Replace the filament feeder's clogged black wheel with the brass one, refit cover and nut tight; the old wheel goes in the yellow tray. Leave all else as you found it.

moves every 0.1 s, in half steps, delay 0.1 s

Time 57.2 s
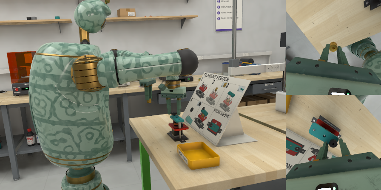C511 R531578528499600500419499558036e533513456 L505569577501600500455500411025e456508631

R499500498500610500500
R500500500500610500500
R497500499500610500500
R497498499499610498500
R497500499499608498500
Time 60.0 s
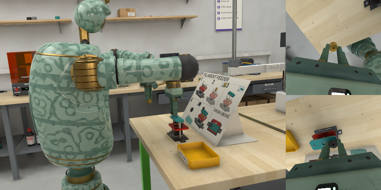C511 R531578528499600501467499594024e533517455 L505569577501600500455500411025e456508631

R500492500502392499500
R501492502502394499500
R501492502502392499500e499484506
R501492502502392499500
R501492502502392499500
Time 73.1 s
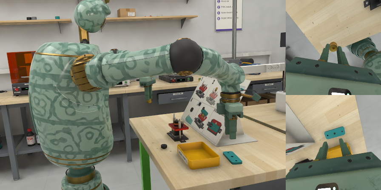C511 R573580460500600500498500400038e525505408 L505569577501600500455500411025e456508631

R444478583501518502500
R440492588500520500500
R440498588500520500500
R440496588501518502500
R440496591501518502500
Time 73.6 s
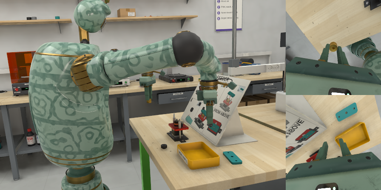C511 R558574482500600500480500402038e528501417 L505569577501600500455500411025e456508631

R440498588500518500500
R442498587500518500500e513492568
R440496588503518501500e511496572
R443496585503518501500
R447498577500516500500
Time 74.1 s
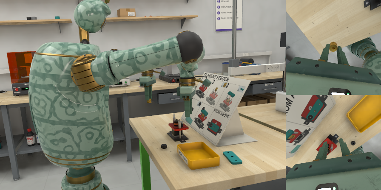C511 R542573506500600500463500407038e532500436 L505569577501600500455500411025e456508631

R460498559500510500500
R473498539502506499500
R487498520
R496500505501500502500
hold
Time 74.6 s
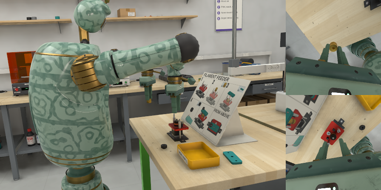C511 R533573520500600500455500411038e532501449 L505569577501600500455500411025e456508631

hold
hold
hold
hold
R500516500
R500534500
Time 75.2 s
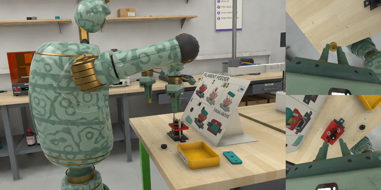C511 R533574520499600500455500411038e533502449 L505569577501600500455500411025e456508631

R499542498
R499540498
R499536498
R500530500
R500516500
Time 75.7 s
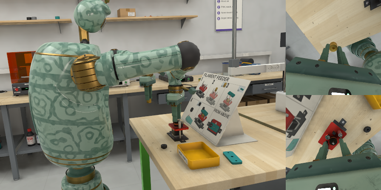C511 R533584520499600500455500411038e533507450 L505569577501600500455500411025e456508631

hold
hold
R497498499502500499462
hold
hold
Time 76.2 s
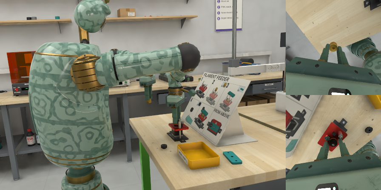C511 R533585520500600501455501411025e534508450 L505569577501600500455500411025e456508631

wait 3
R500492500
R500482500
R500472500
R499464498
R499456498
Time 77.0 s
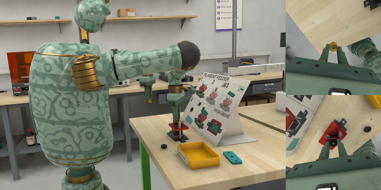C511 R533582520500600501455501411025e533506449 L505569577501600500455500411025e456508631

R498450497
R501446483
R505450463
R510472431
R515496405
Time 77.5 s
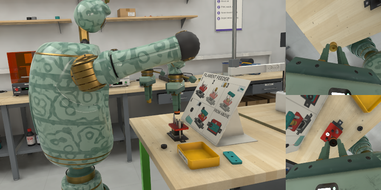C511 R533569516500600501455501411025e532499444 L505569577501600500455500411025e456508631

R514510393
R514512393
R516514392498500501500
R516514392
R516516392
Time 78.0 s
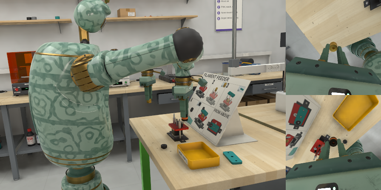C511 R538571489500600501455501411025e527499417 L505569577501600500455500411025e456508631

R514522396
R512546411
R510568434
R506584461
R503584486
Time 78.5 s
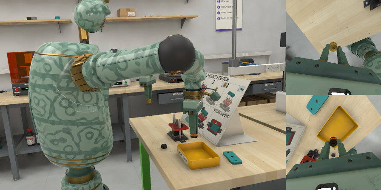C511 R542581464500600501455501411025e518505398 L505569577501600500455500411025e456508631

R501564497
R500540500
R497526499
R499518498
R500510500
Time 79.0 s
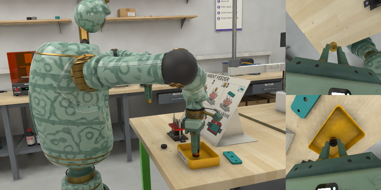C511 R542597462500600501455501411025e519513399 L505569577501600500455500411025e456508631

hold
hold
hold
R498502501500500500515
hold
hold
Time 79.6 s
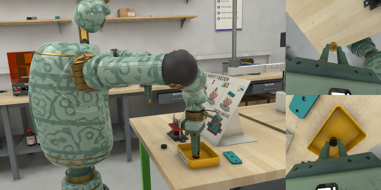C511 R542598462500600500455500411037e520513399 L505569577501600500455500411025e456508631

hold
R499490498 L503498491
R500474500 L511498476
R513458499500496500540 L522498453
R537448495500488500540 L534496428
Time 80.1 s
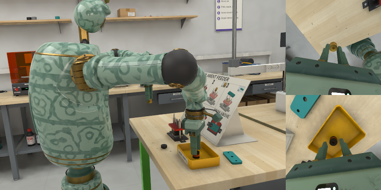C511 R542596462500600500455500411040e519512399 L506569575501600500455500411025e458508630

R563458490501474502540 L544494412
R587486487500456500531 L546494406500500500500
R596508486500448500500 L547496403
R596516486499448498500 L548496400
R580514487499458498500 L548494400
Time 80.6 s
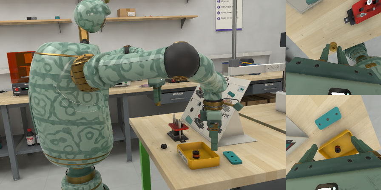C511 R561589460499600501483501401110e522509403 L517568552500600500455500411025e479504613

R558510491499472498500 L548494400
R534504494501488497500 L546498406502500499500
R512502497501496497500 L542502414
L534508431499500498500
L521514455
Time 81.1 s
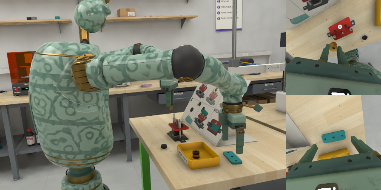C511 R574592458500600501506501400110e526511409 L531568524499600501455501411025e496504585

L510518479
L503522493
L499520498
L500510500
hold
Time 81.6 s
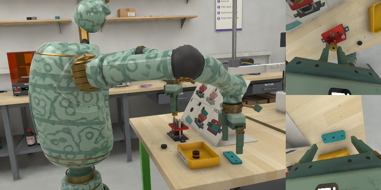C511 R574592458500600501506501400110e526511409 L533574520500600501455500411025e498507582

hold
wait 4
L501500497
L502504496
L504506495499500498500
L504506495499502498500
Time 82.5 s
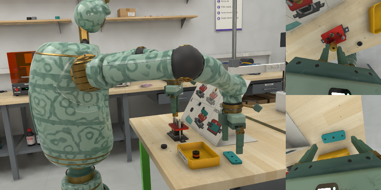C511 R574592458500600501506501400110e526511409 L533574519500600501455500411025e498508582

L504506495499502498500
L504504495
L501502497499500498500
hold
L498500501
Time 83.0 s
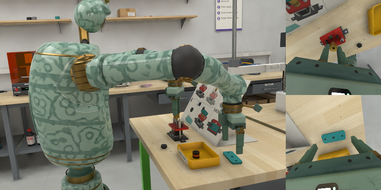C511 R574592458500600501506501400110e526510409 L534576518501600500454500411025e498509581

L500500500
L500504500
L500506500
L498508501
L497508499
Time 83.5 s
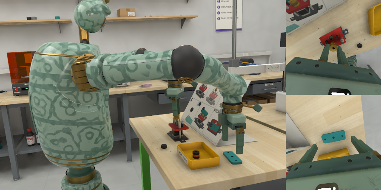C511 R574592458500600501506501400110e526511409 L535577518501600500454500411025e498510581

hold
hold
hold
L500510500
L500522500
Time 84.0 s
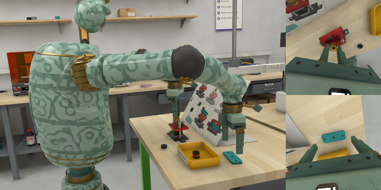C511 R574592458500600501506501400110e526511409 L534578518501600500454500411025e498511581

L500528500
L498526501
L498520501e501522502
L500512500
L500506500
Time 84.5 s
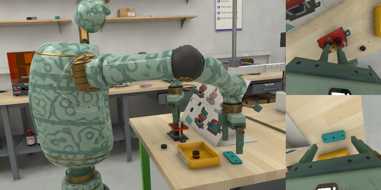C511 R574592458500600501506501400110e526511409 L534585518501600500454500411025e499516581

hold
hold
hold
L500502500500500500511
hold
hold
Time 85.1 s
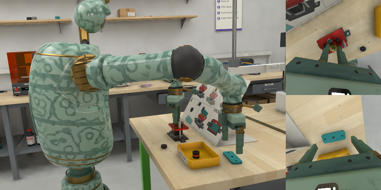C511 R574592458500600501506501400110e526511409 L535585518501600499454500411036e499517581

hold
L497492499
L497482499
L498466501
L499450503
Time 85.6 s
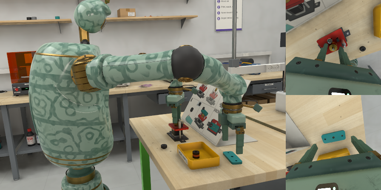C511 R574592458500600501506501400110e526511409 L535584518501600499454500411036e499516581

L492438517500500500510
L482436542
R500506500 L471450566
R501518502 L464474585
R500532500 L461490594
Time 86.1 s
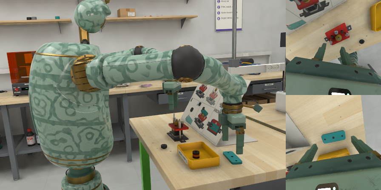C511 R574592458500600501506501400110e526511409 L531570526502600499454500411046e495506590

R500540500 L462496596501502502500
R501540497 L460496597
R500530500 L459496595
R500518500 L459496598
L460498597
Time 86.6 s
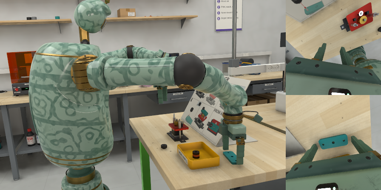C511 R575602458500600501506501400110e527516411 L522568552502600499453500412046e480505613

L461498594
R497500499 L462496589
R497500499500500500460 L469496574
R499500498500500500460 L478498555
R500498500500500500460 L486500533
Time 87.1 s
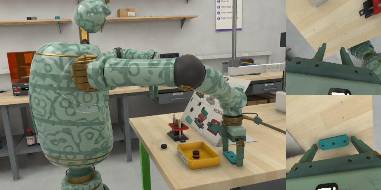C511 R574603458500600501506501400101e527517411 L512567576502600499453500412046e460507629

R500498500500500500490
R500498500500500500490
R499500498500500500490
hold
L498498501
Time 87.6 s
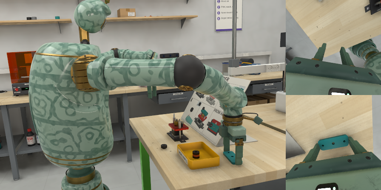C511 R574603458500600501506501400091e527517411 L511567580501600500453500412046e457507631

hold
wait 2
R500480500
R500458500
R498430501500498500500e496460493
R497410502e493448493
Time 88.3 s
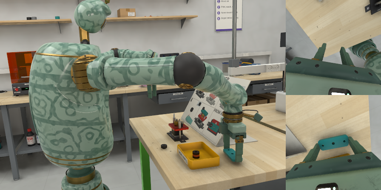C511 R575597458500600501506501400091e526512410 L511567580501600500453500412046e457507631

R492396510500496500500
R484400522499494503500
R468420547499494503500
R453442571500494500500
R443468585500492500500
